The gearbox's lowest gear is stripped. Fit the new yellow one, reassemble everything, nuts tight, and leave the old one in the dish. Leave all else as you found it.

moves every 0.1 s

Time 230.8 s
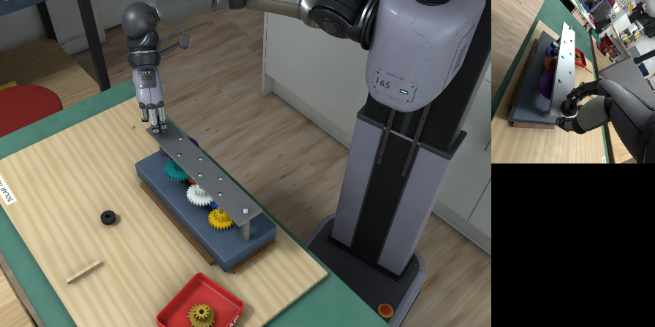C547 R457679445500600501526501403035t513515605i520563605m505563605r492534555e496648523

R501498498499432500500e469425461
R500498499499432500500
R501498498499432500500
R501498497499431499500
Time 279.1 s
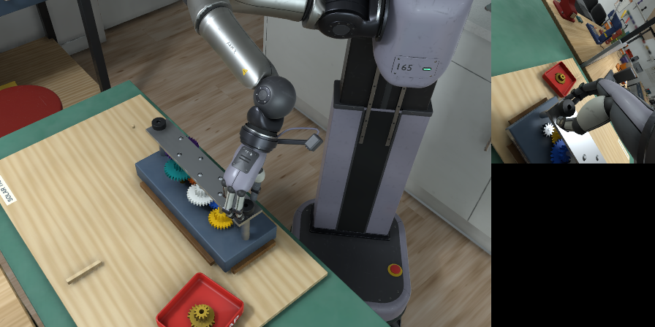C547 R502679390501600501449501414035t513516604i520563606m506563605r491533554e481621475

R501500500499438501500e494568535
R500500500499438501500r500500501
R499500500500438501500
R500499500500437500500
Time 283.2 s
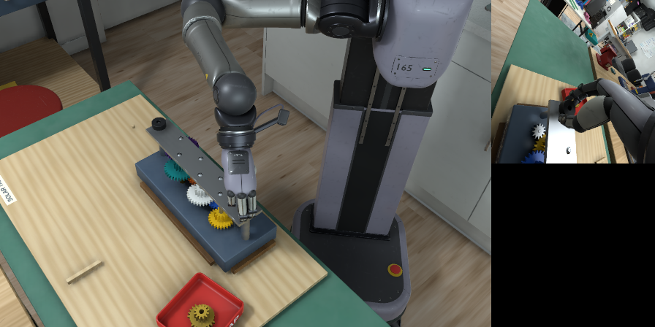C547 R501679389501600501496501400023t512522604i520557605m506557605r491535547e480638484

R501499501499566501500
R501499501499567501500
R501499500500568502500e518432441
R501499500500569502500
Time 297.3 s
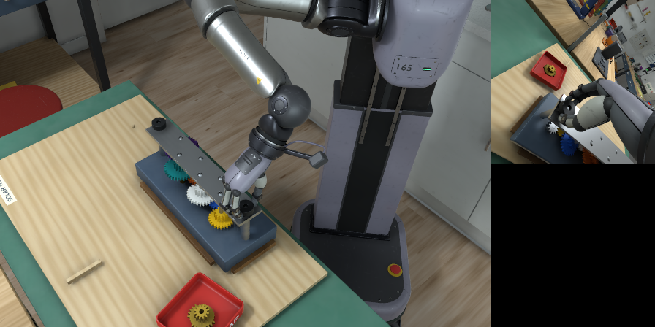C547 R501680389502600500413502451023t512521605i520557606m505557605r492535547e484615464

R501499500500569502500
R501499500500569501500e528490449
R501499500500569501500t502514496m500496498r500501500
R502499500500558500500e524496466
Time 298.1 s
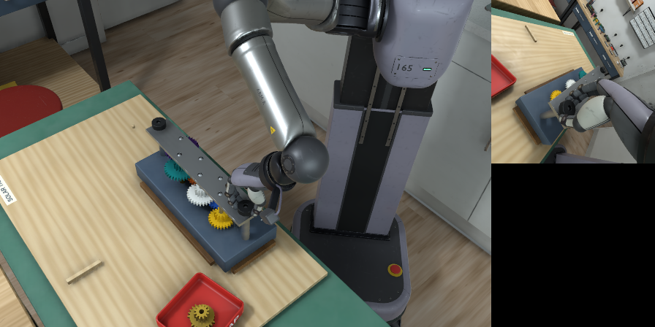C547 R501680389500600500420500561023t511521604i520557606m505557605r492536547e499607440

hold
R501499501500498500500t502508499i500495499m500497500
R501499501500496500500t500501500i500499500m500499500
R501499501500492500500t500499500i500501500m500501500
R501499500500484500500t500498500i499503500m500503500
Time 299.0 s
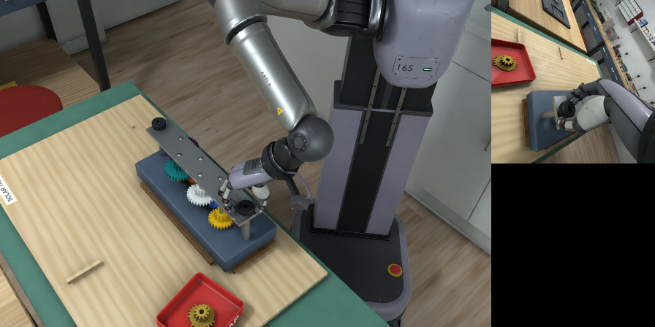C547 R501680389500600500400500508035t512516605i520564606m505563605r492535549e494606449

R501499501500432500500i500500499r500499505e469521557
R502499501500432500500r500499504
R502499501500435500500r500499504
R502499500500438500500e478566556
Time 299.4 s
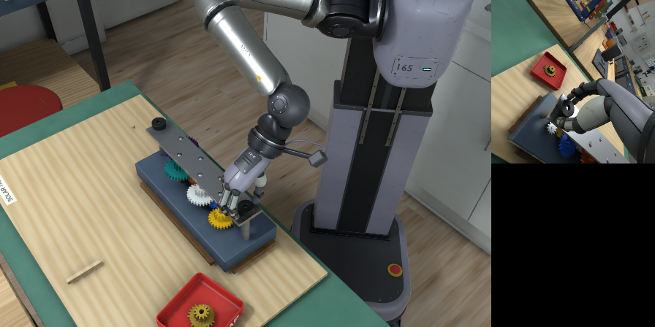C547 R501680390501600500420501440036t512515605i520563605m505564605r492534554e483615470

R503500499500439500500
R502501499500438501500e494568535
R501501500499438501500
R499500501499438501500
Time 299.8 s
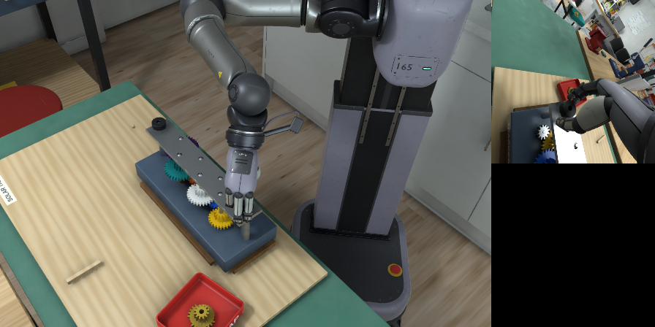C547 R502680389501600501482501402036t512515605i520563605m505564605r492534556e480638483

R499499500499438500500
R500499500500437500500e498468482
R500499499500437500500
R501498499499435500500
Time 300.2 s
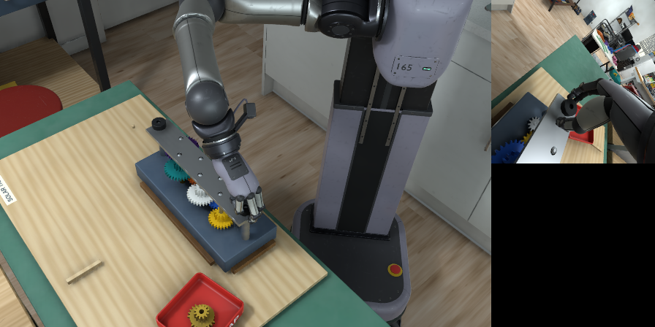C547 R501680390499600502562502422036t512515605i520563605m505564605r492534556e480631479

R502497498499433499500
R503497498499432498500
R504498498499431498500m500499500
R504499498499431498500
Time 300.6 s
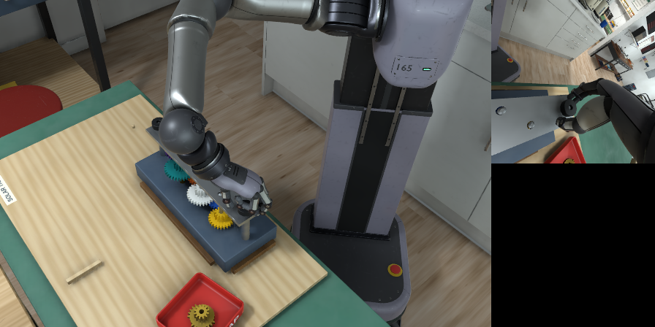C547 R500680390499600501600501491036t512515605i520564605m505564605r492534556e485618459

R504499499500431499500
R503499500500431500500
R502499500500437500500
R501499501501457500500
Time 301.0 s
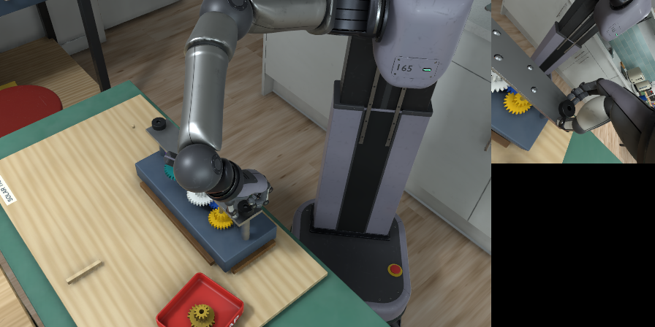C547 R501680389500600499580500560035t512515605i520564605m505563605r492534556e494616441

R501499501501479500500
hold
hold
hold
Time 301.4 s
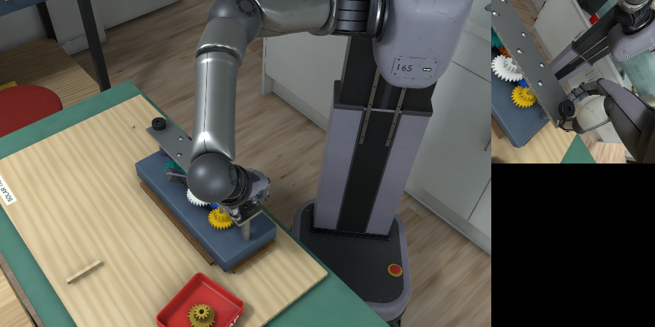C547 R501680389501600500560499580035t512515605i520564605m505563605r492534556e496616438

Rt500505500i500496500m500495500
hold
R500499501t500505500i500496500m500495500
Rt500505500i500496500m500495500
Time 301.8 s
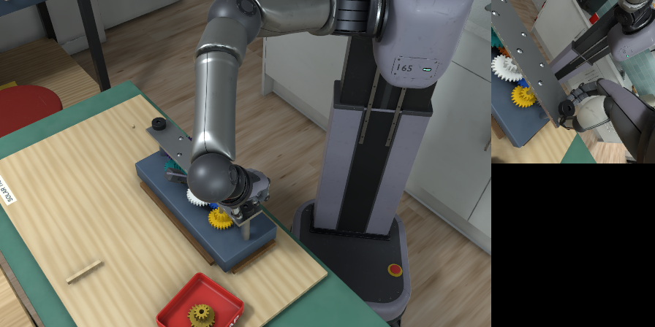C547 R501680389500600500560500580027t513519605i520560605m505558605r492534556e496616438

Rt500499500i500496500m500495500
Rt500499500i500499501m500500499
Rt501511497i500497499m500495498r500500499
Rt502522494i499493498m500492497r500500497
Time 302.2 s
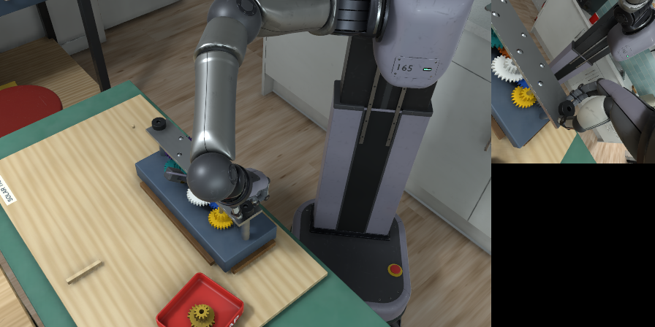C547 R501680389500600500560500580025t512520605i520558606m505557605r492534555e496616439

R501500501500501500500t503527490i499489496m499488495
R501499501500507500500t503525491m499487495
R501499501500517500500i499488497r500500498e492504509
R501499501500534501500r500500498
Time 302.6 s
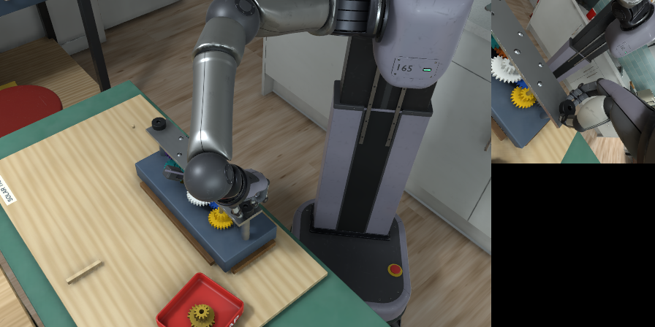C547 R501680389500600500567500575022t512523604i520557605m505557605r492534552e495617439

R501499502499549501500t503517495i498492498m500491497r500500498
R501499502499559500500r500500498
R501499502499562500500t503518495m500490497r500500498
R501499501500563499500t503521493i499490497m500489496r500501498
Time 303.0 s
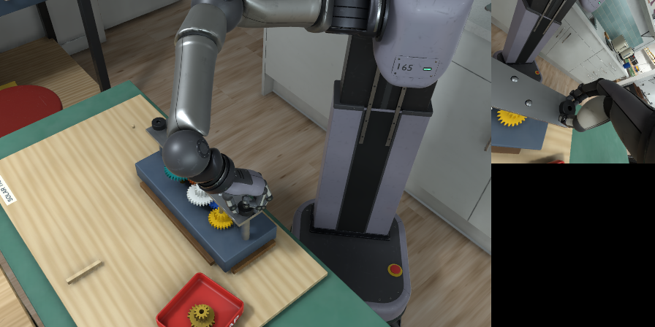C547 R501680389499600500598501520023t512522604i520558605m505557605r492534550e488617452

R500499501500563499500t504524492i499489497m500487495r500501498
R500500502500564500500t504525491i499488497e482520559
R500500502500563500500r500501499
R501500502499562500500t503523491i498487496r500501499
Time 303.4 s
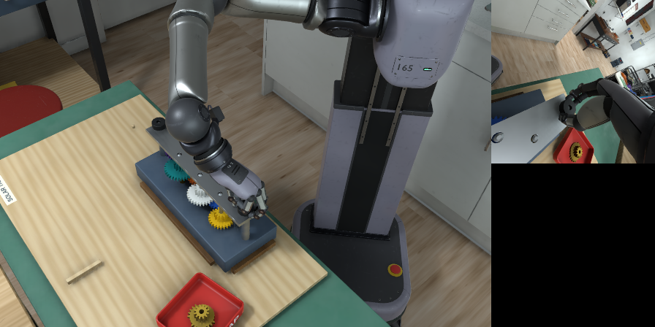C547 R501680390499600501584502446022t512524604i521558605m505558605r492535548e481623472

R502500500499560500500
R502500500499561500500t503522492m500485494e498550530
R501500500499562500500
R501500500499564501500
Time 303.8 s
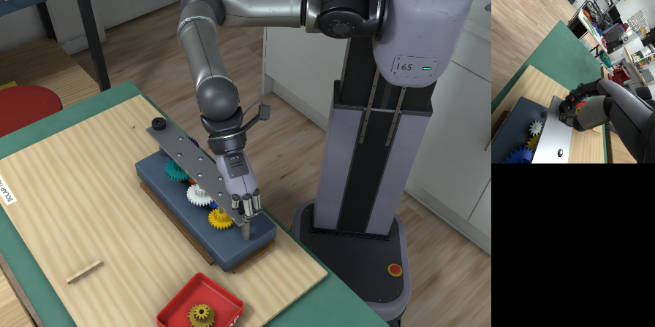C547 R501680390501600501526501403022t512523604i521558605m505558605r492536547e480638484

R501499500499564501500
R501499500499564501500e498467479
R500499500499563501500
R501500500499563502500
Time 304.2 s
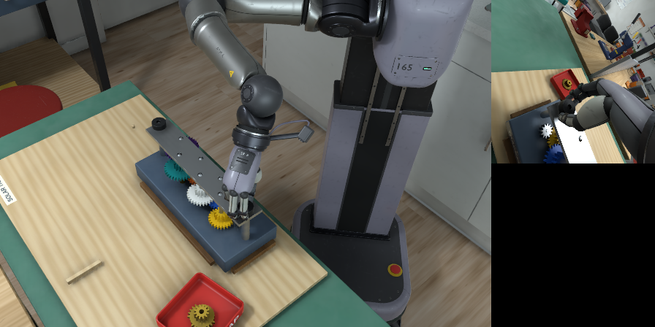C547 R501680390501600501451502413022t513523604i521558605m505557605r492536547e480630478

R501499500499563502500
R500499499499564501500
R500499499500564501500t502517495i498491498m499491497
R500499500500563501500t503518494
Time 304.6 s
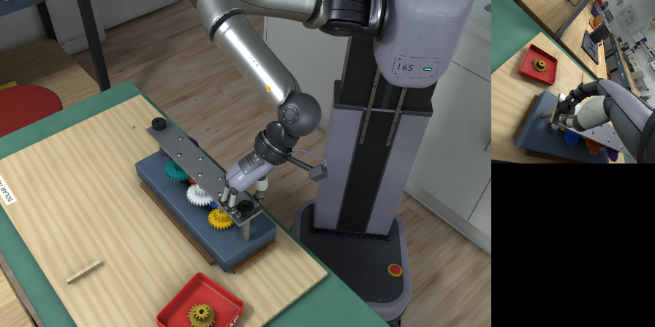C547 R501680390501600500407501462022t512522604i521557605m506557605r492536547e487613459

R501499500500560501500t505522493i498491498m499489497
R501499501500542501500t507525491i498490497m500488496
R501499501499522500500t510526491
R501499501i498490497m500488495
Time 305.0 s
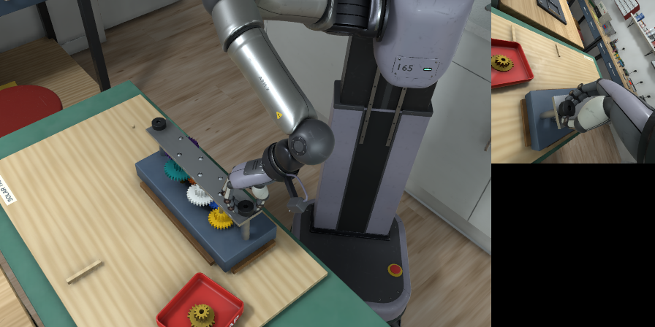C547 R501680389500600500403500525021t506522604i521556605m506556605r492536547e494609447

Rt513525491
hold
Rt510520494i498492497m499490496
Rt502507499i499497499m500496499
R501498501t499499500i500501500m500501500
Rt499498500i500502500m500502500
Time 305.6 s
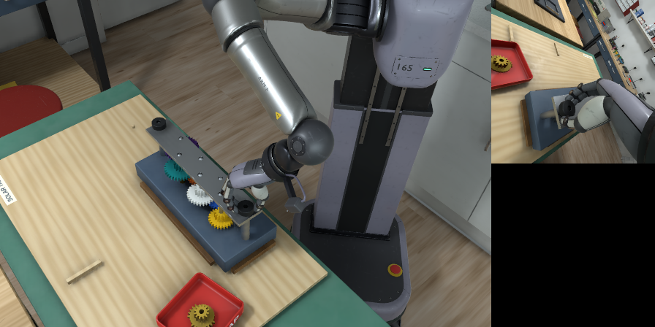C547 R501680389500600500404500526023t507521604i521556605m506557606r492536547e494609446

Rt500497500i500503500m500503500
Rt500496500i500504500m500504500
R501497500t503489500i499512501m500511500r500499504
R501488500t504482500i499519501m499517500
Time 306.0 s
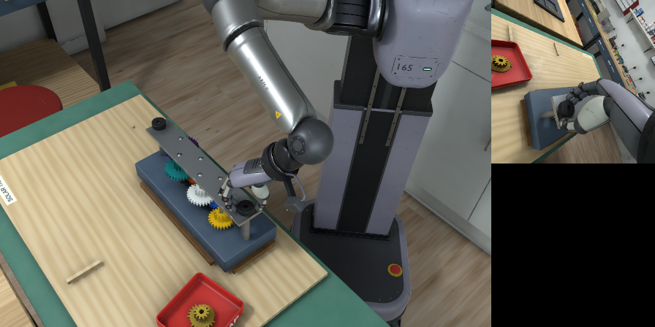C547 R501679389500600500404500527035t507515604i521563605m506563606r492535548e494609447

R501478501500498500500t505477500i499525500m499523500r500499505e498496507
R502470502500489500500t503480499i499519499m499520500r500499504e495494515
R504467503500478500500t502488498m500513499r500499504e491495523
R506467505500469501500i500503499e488496529
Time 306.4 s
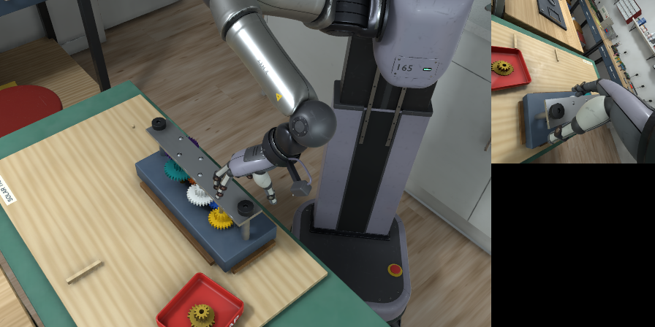C547 R501671390500600500401500516081t512491604i520588605m505588606r492534554e492607451

R510468508500465501500e486500533
R513470511500464500500t501499500e486505534
R516473512501463500500e485510535
R518475514501463500500
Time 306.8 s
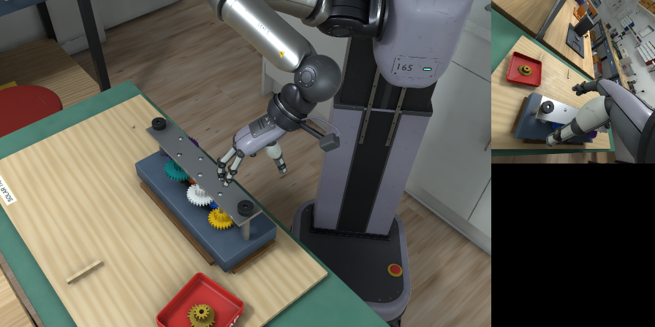C547 R505660393500600500404500472081t512489603i520589604m506590605r492534555e487608463

R520476515500464500500
R519478514500465500500
R518480513500469500500e489526522
R512487509500479501500
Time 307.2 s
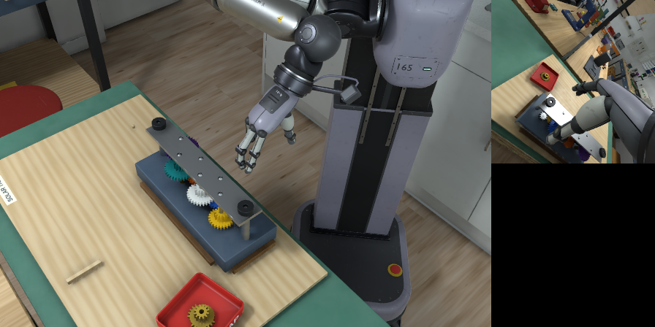C547 R512652398500600500424500435081t513490603i520589604m506590605r492534555e483614473

hold
hold
hold
hold
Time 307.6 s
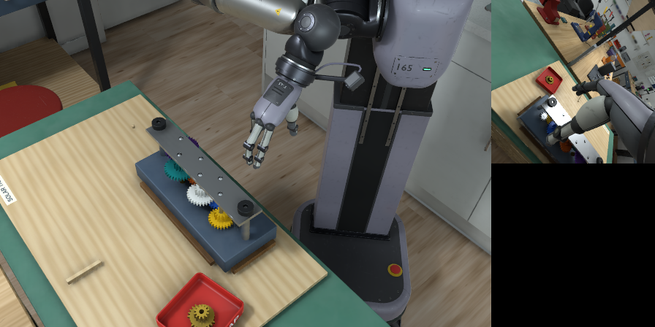C547 R513651399499600500430499428081t513490603i520589604m506590605r492534555e482617475

hold
R501499500
hold
hold
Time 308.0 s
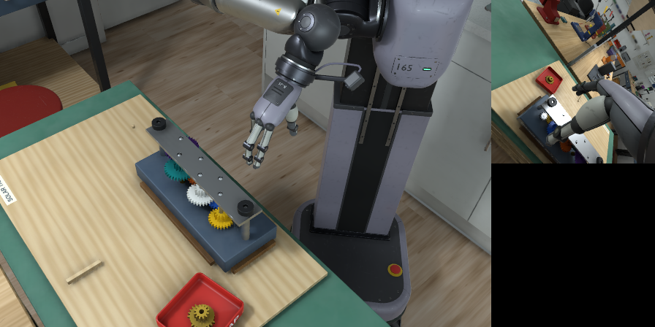C547 R513651399500600500430500428081t513490603i520589604m506590605r492534555e482617475

hold
hold
hold
hold
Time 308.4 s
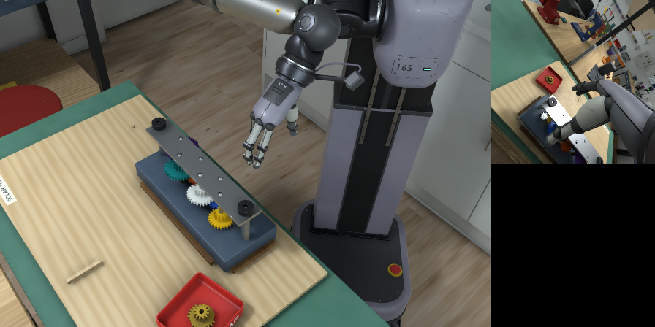C547 R513651399500600500430500429081t513490603i520589604m506590605r492534555e482617475

done
